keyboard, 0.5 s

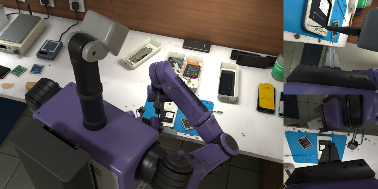R 68 1066 862, 0 100 0, -100 0 -1, 7. L 125 1132 791, 88 47 7, 47 -88 -5, 0. Base. Camera 1165, 0 75 66, 100 0 0

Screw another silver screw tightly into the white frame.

R> a1 s1 q60 x7
